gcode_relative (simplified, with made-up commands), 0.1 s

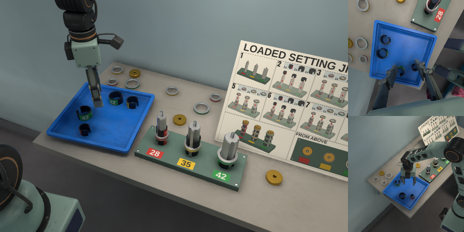R 436 10 127, 0 -1 -100, -89 -45 0, 59. Base. Camera -133 -333 653, 70 14 -70, 22 -98 2

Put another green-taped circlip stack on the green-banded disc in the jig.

G91 G1 X4.0 Y17.1 Z-14.3 A0.1 B0.0 C-5.0 S58.8
